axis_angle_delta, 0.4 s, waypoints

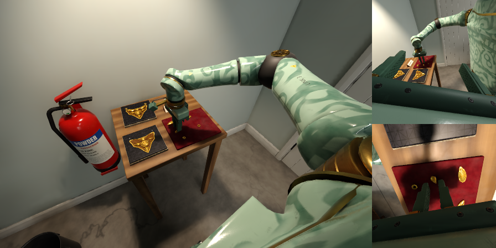R 532 -251 846, 0 0 -100, 100 -3 0, 19. L 358 256 1148, 2 -100 -7, -91 1 -41, 110. Camera 164 -45 1299, 57 -39 -72, -56 -83 0

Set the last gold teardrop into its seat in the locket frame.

right position: 0.1 0.0 -2.1; rotation: -0.49 0.30 -0.82 0.1; gripper: 2.5
left position: 0.0 0.0 0.0
